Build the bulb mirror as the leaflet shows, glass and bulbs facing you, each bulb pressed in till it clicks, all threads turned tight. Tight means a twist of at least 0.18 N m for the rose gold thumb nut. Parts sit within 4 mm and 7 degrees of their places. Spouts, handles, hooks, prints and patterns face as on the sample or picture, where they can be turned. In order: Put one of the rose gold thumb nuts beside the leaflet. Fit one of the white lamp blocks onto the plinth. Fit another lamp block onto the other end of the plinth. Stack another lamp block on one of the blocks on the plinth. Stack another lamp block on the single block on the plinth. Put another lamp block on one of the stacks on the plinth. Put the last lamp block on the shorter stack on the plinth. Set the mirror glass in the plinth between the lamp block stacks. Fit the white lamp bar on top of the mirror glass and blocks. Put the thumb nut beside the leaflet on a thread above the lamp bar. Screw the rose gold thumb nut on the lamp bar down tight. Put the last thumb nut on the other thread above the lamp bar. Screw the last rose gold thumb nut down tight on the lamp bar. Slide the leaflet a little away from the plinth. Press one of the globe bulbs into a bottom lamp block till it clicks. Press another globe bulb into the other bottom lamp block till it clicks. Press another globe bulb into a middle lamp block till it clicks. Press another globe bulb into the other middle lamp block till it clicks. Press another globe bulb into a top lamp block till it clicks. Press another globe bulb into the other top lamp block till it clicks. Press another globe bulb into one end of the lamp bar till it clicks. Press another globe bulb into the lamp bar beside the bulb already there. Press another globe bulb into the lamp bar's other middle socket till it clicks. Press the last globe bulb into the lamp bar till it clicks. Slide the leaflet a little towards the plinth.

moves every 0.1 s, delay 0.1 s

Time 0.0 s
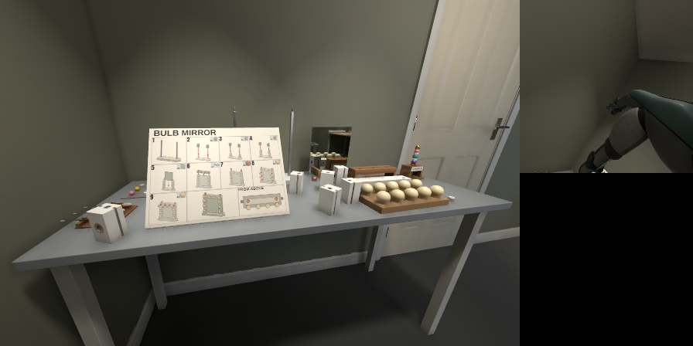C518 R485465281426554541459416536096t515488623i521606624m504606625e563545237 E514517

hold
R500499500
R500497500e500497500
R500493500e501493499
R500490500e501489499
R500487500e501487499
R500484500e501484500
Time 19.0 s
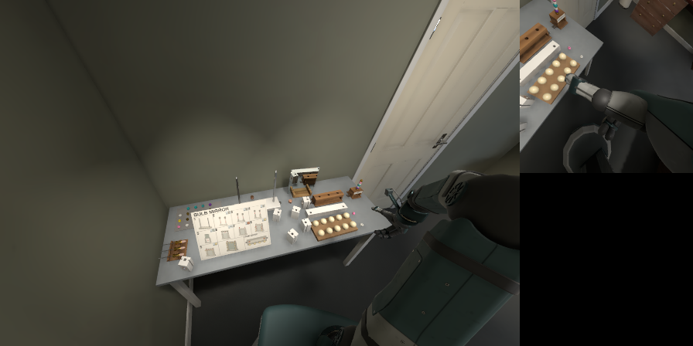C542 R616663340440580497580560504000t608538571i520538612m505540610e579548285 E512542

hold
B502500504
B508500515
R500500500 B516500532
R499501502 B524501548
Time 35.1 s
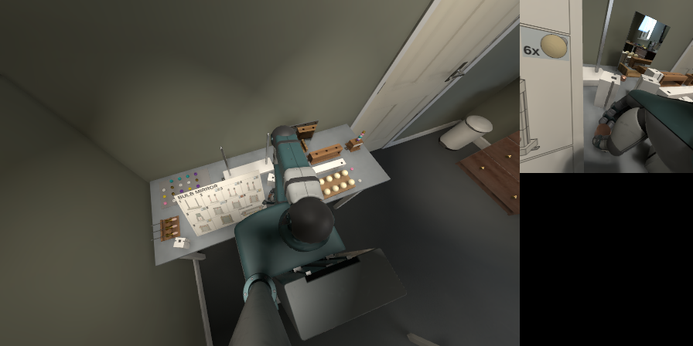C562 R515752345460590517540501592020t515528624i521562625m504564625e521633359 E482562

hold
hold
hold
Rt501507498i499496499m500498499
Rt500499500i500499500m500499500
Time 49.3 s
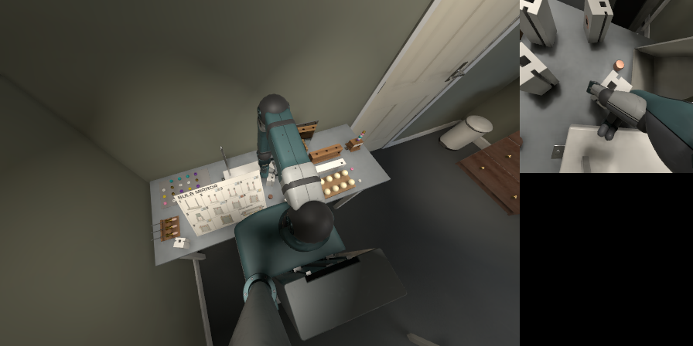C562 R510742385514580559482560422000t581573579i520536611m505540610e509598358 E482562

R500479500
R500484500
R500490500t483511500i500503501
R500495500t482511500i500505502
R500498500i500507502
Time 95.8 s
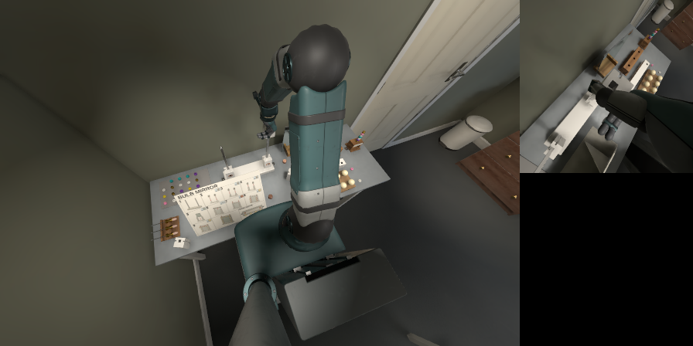C562 R498663386442580486577560523000t580572574i520539612m505540610e521541322 E482562

R500507500
R501508500
R501507500
R500505500
R500503500
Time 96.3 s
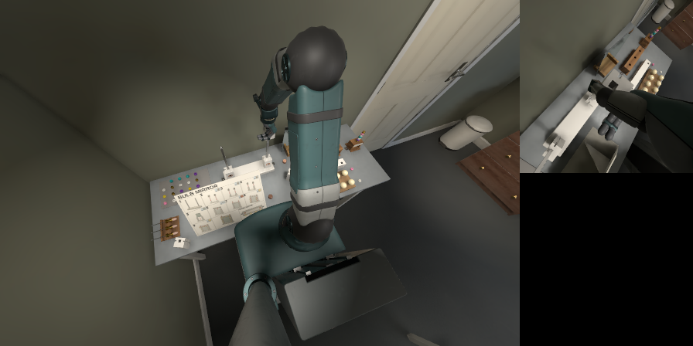C562 R498666386442580486577560523000t579572574i520539612m505540610e520543324 E482562

hold
hold
R500504500
R500509500t485508499
R500518500
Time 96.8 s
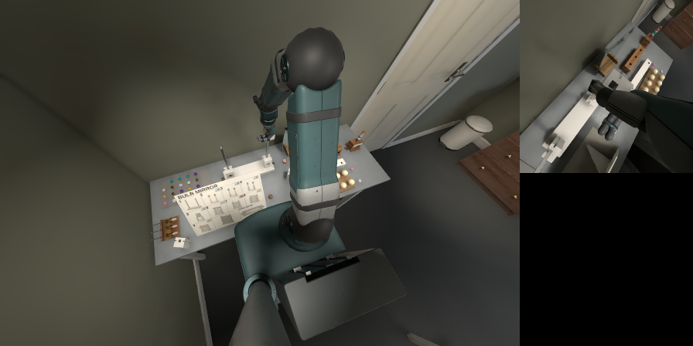C562 R498668386442580486577560523000t580573574i520539612m505540610e520544325 E482562

R500526500
R500532500
R500535500
R500536500
R500536500
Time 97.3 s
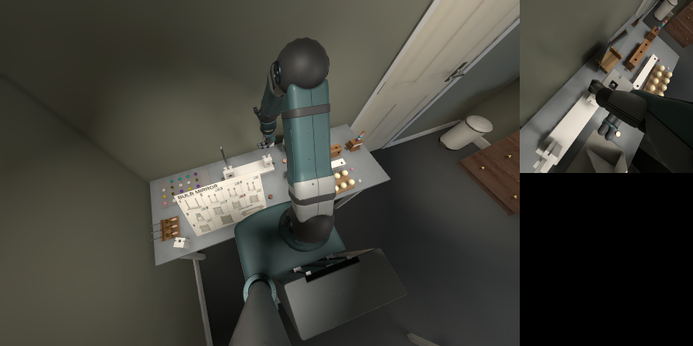C562 R498684386442580486577560523000t581572574i520539612m505540610e518551333 E482562

R500536500
R500537500
R500536500
R500536500
R500534500
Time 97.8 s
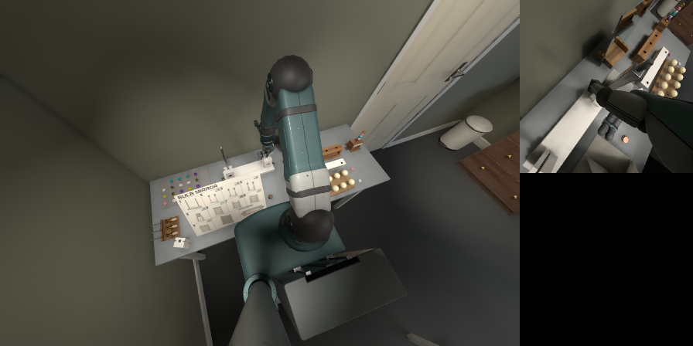C562 R498704386442580486577560523000t580572574i520538612m505540610e516564344 E482562

R500530500
R500523500
R500516500
R500510500
R500506500
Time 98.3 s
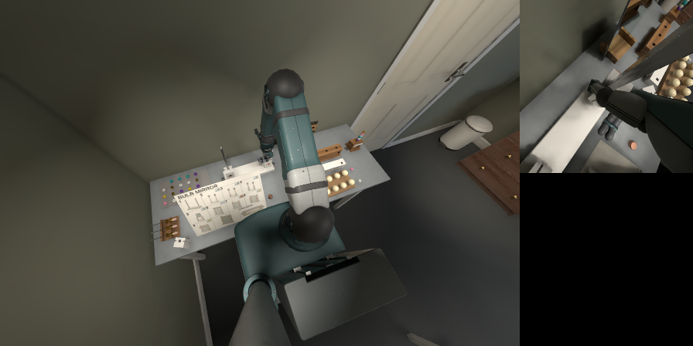C562 R498717386442580486577560523000t580572574i520538612m505540610e514576351 E482562

R500503500
hold
hold
Rt509493500
hold
Rt509493499
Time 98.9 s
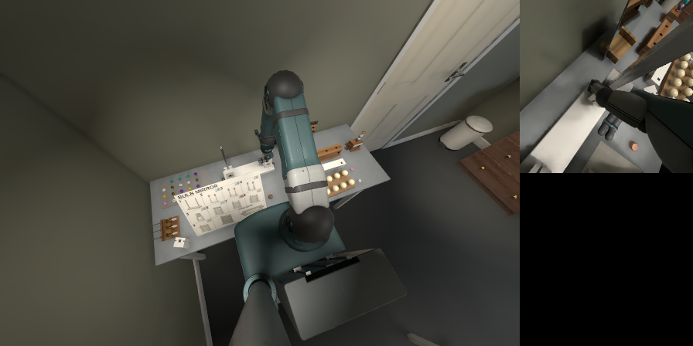C562 R498718386441580487577560523000t582571574i520538612m505540610e514576352 E482562

Rt508493498
Rt507493498i500501500
Rt506493498
Rt505493499
Rt505493499
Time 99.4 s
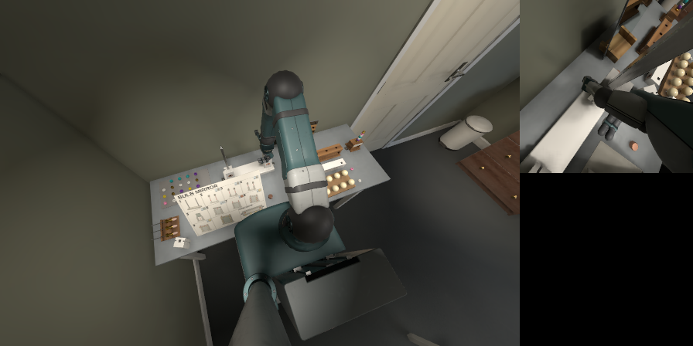C562 R498718386441580487577560523000t595559572i520538612m505540610e514576352 E482562

Rt505493499
Rt505492498
Rt505492498
Rt504492498
R500500500t504492498
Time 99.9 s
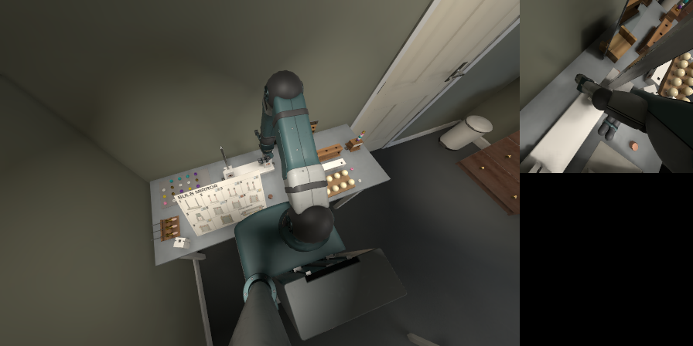C562 R498718386441580487577560523000t602549570i520538612m505540610e514576352 E482562

R500496499t504492498
R500491497t504492498
R498482496t504492498
R497475494t503494498
R498475491501499500500t501500500
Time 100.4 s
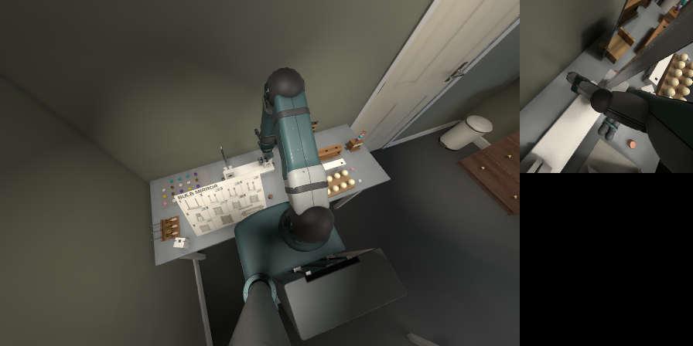C562 R498714385441580486577560523000t608538567i520538612m505540610e514573350 E482562

R501481484t499503502
R509497473503501501500t499503502
R519512464504504501500t499503502
R528519464502507501500t500501501
R534519472500510500500
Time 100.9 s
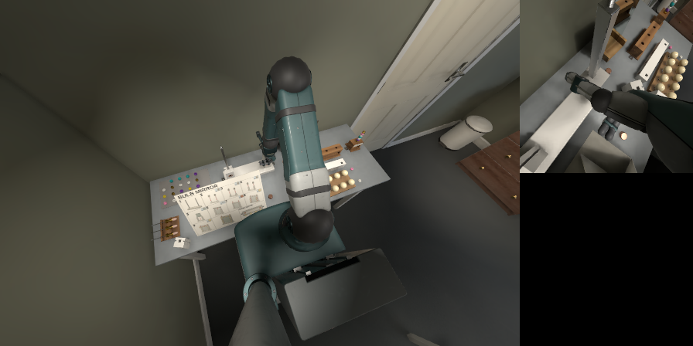C562 R501709374440580491576560525000t608538568i520538612m505540610e516565345 E482562

R539519483499513500500t501500500
R542518491498515500500
R543518497497516500500
R542517500497516500500
R542517501497515500500
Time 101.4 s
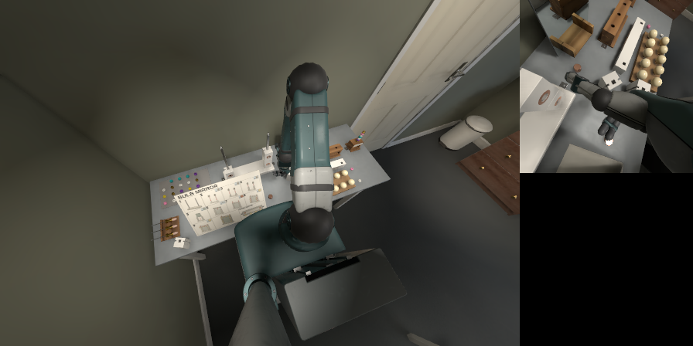C562 R521719366440580504580560504000t609539569i520538612m505540610e530572351 E482562

R540516502497515500500
R534513502497513500500
R527510502498510500500
R518507501499507500500
R511505501499504500500
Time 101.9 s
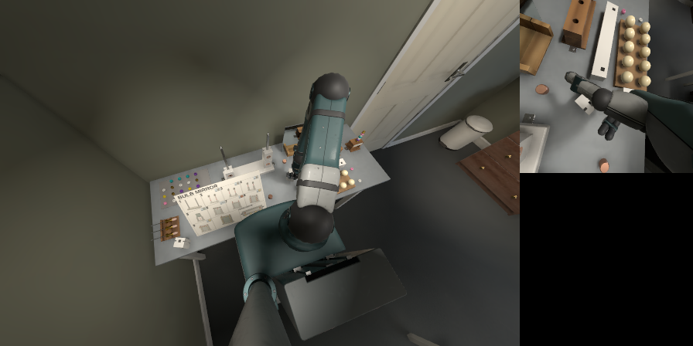C562 R541726367442580515578560481000t609539569i520538612m505540610e546579353 E482562

R505502501
hold
hold
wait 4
R496501501
R491503503
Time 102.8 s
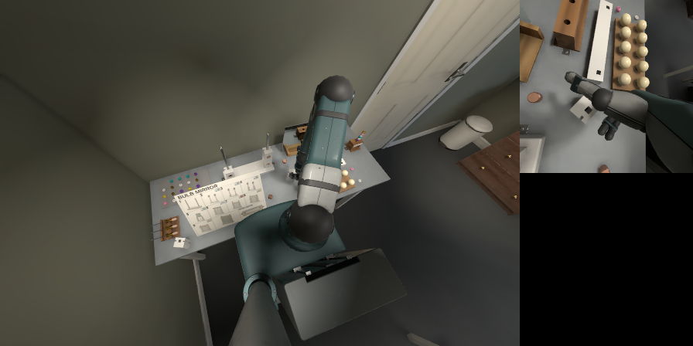C562 R543728367442580516577560478000t609539569i520538612m505540610e548581354 E482562

R482506505500501500500
R476509507
R477516506501500500500
R484522505501500500500
R492525502
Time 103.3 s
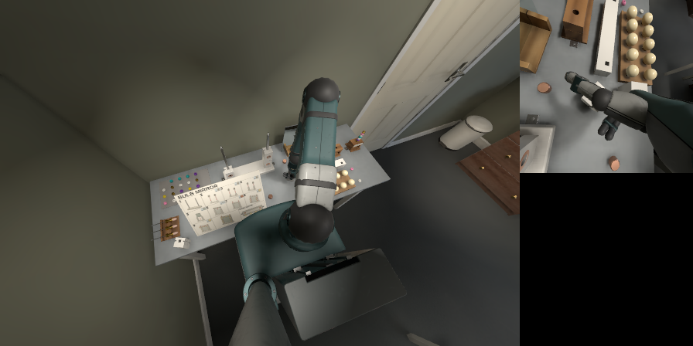C562 R535732370442580517577560478000t609539569i520538612m505540610e541585357 E482562

R498524501
R500522501
R500519501
R501513501
R501507502
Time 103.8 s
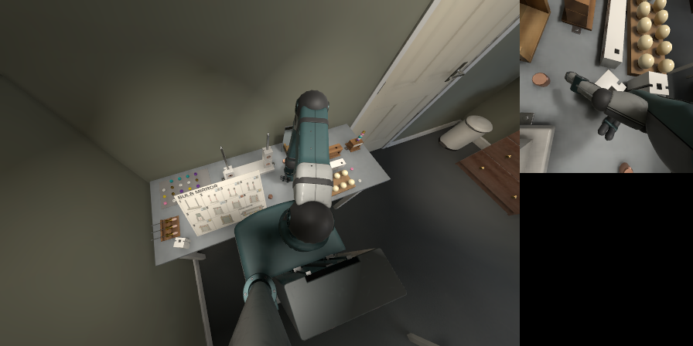C562 R532745371442580517577560478000t609539569i520538612m505540610e539598360 E482562

hold
hold
hold
Rt495513505
Rt489519506
Rt480525506
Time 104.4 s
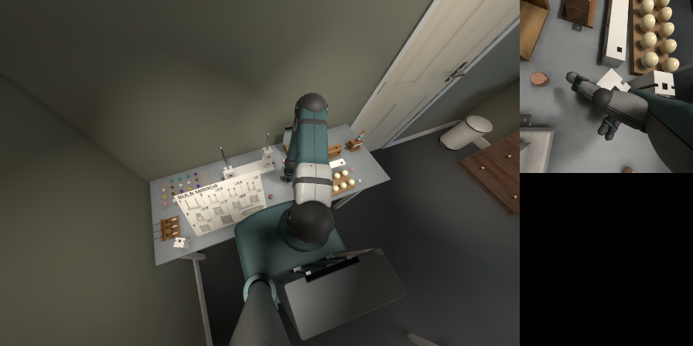C562 R533746371442580517577560478000t607544571i520538612m505540610e539599360 E482562

Rt477524504
Rt476522501
Rt474518499
Rt473516497
Rt472514497
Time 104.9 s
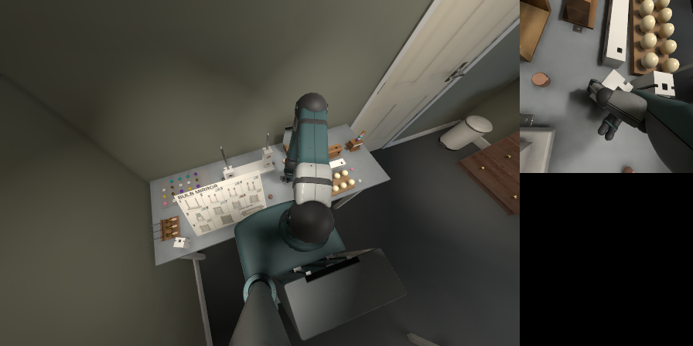C562 R533746372442580518577560478000t582571575i520539612m505540610e539599360 E482562

Rt473513497
hold
hold
R500498499
R500494499
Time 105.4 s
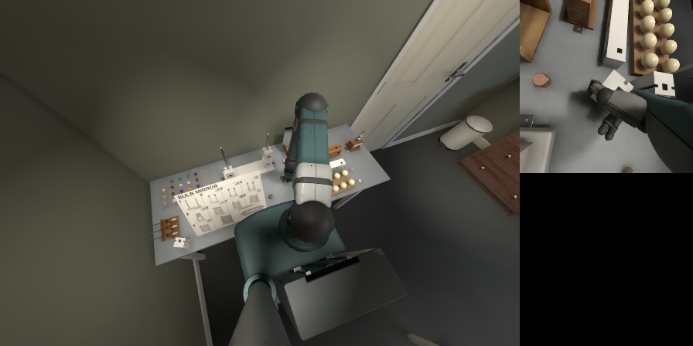C562 R533746372442580518577560479000t580572575i520539612m505540610e539599360 E482562

R500487500
R500482500
R500479500
R500479500
R500484500
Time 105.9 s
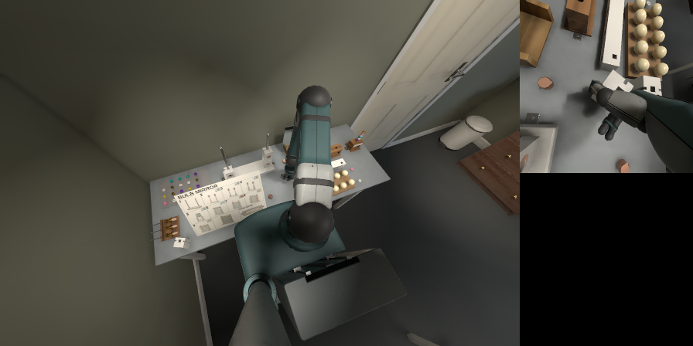C562 R533737372442580517577560478000t579573575i520539612m505540610e539591359 E482562

R500490500
R500495500
hold
hold
hold
R498498500500498500500
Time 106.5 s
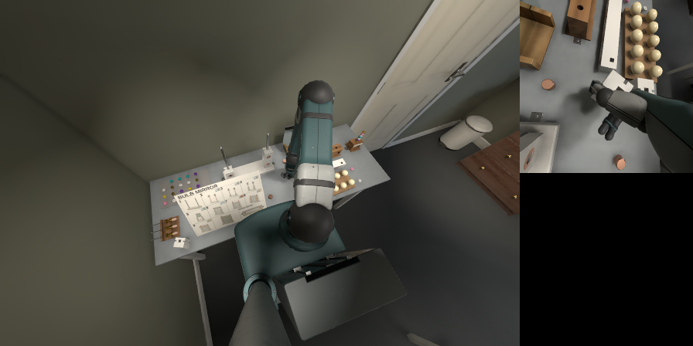C562 R533734372442580517577560478000t579573575i520540612m505540610e539587357 E482562

R496496499500496500500
R494494497499493500500
R492491496499490500500
R489487495500486500500
R486484494500483500500
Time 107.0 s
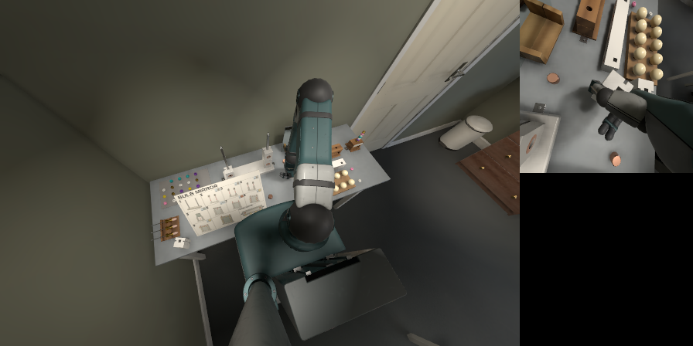C562 R530731370441580510578560485000t579573575i520540612m505540610e537584356 E482562

R485483494499482500500
R486483494499482500500
R487483494499481500500
R487482494499481500500
R487482494499481500500
